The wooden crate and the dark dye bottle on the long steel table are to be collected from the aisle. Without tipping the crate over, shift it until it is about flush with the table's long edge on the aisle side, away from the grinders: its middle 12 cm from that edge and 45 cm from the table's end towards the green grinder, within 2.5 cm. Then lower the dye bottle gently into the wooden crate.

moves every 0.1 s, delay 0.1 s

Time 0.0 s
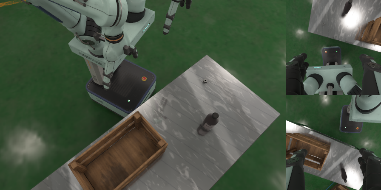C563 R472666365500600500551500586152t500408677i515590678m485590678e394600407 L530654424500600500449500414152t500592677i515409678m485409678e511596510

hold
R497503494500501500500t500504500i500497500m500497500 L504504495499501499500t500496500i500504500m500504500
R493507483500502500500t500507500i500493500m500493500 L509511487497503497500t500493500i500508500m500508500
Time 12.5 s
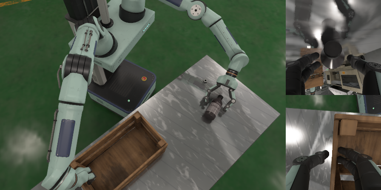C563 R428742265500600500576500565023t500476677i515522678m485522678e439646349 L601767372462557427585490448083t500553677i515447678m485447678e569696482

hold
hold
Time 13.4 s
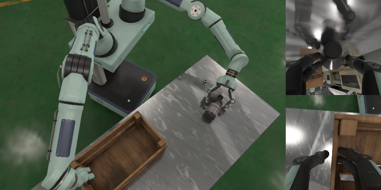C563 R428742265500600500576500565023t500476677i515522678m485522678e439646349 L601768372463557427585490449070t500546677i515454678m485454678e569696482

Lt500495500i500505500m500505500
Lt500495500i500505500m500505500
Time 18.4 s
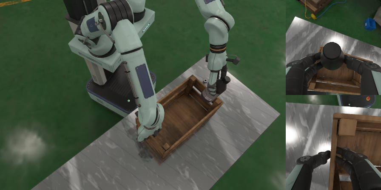C563 R504742320500600500576500565003t500485676i515511677m485510677e474619384 L576696361519588457446473421054t500537676i515460678m485461678e532625474

R538498530 L498497501502511486500
R533498526 L497498500502510486500
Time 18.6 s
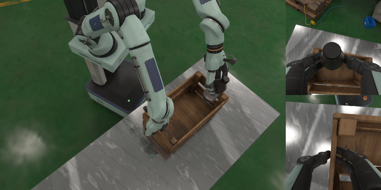C563 R513742327500600500576500565003t500485676i515511677m485510677e478619388 L576696361524586456437480425054t500537676i515460678m485461678e530623475

R525498519 L499499501501508488500
R519498514 L499499501501507491500
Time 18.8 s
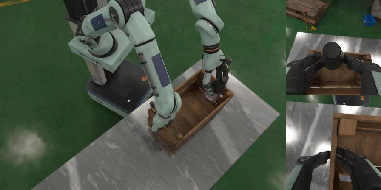C563 R519742332500600500576500565003t500485676i515511677m485511677e481619391 L575696361530584455429488431054t500537676i515460678m485461678e527621476

R511498508
L500498501500501498500
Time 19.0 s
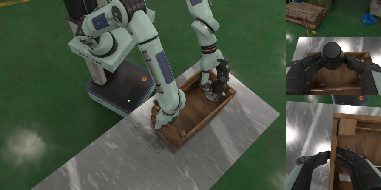C563 R522742334500600500576500565003t500485676i515511677m485510677e483619393 L575696361533582454425494435054t500537676i515460678m485461678e526620476

L500499501
hold
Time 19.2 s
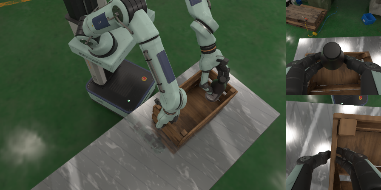C563 R523742335500600500576500565003t500485676i515511677m485511677e483619393 L575696361534582453424495435054t500537676i515460678m485461678e525619476

Rt500525487i500485493m500486493 L499501501t500480495i500519496m500518496
R502497501t500509496i500495498m500495498 L500512501
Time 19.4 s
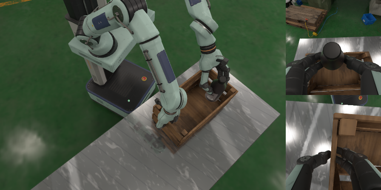C563 R524742335500600500576500565003t500485676i515511677m485511677e483619393 L575696361534581453424495435054t500537676i515460678m485461678e525619476

Rt500499500i500500501m500500501 L500526501
R502497501i500501500m500501500 L500540500
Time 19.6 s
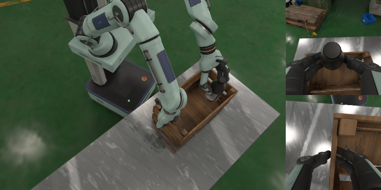C563 R524742335500600500576500565004t500484676i515511677m485511677e483619393 L575698361534581453424495435054t500537676i515460678m485461678e525620476

L500549500e506514489
Rt500501499i500501499m500501499 L500552501
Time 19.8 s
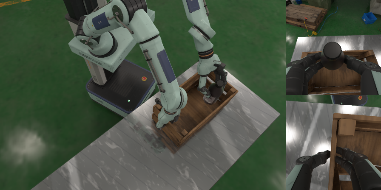C563 R524742335500600500576500565008t500482677i515512678m485512678e483619393 L575706361534582453424495435054t500537676i515461678m485461678e526622474

Rt500499499i500503500m500503500 L500552501
R501498501t500495499i500508500m500508500 L500551501
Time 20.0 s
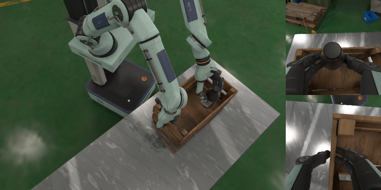C563 R524742335500600500576500565008t500481677i515512677m485512677e483619393 L575718361534582454424495435054t500537676i515461678m485461678e527625471

R500495501t500490499i500511501m500512501 L500550501
R500484500t500487500i500513501m500513501 L500543500
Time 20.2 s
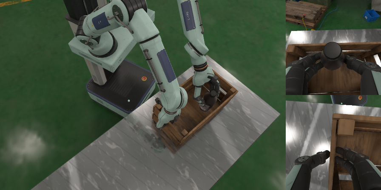C563 R524742335500600500576500565013t500479676i515515677m485515677e483619393 L575730361534582453424495435054t500537676i515461678m485461678e527629467

R499472500t500488501i500513501m500513501e493490508 L499534500
R498459499t500490500i500513500m500512500 L499524501
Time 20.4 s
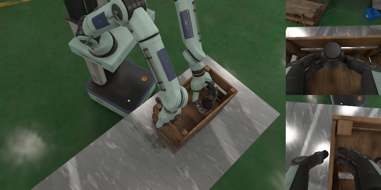C563 R524739335500600500576500565029t500472676i515523678m485523678e482618394 L576740361534582454424495435054t500537676i515461678m485461678e526634463

R497451498t500490500i500512500m500512500 L500518502
R493448494t500490500i500512500m500512500 L500512501
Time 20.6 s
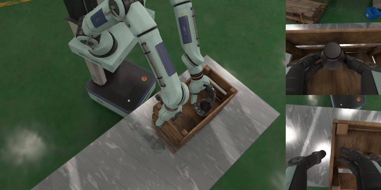C563 R524730335501600500576499565044t500465677i515531678m485531678e479615396 L575746361534582453424495435054t500538676i515461678m485461678e525637460

R489451490t500490500i500511500m500511500 L500509500
R488459488t500494500e486491502 L500505500
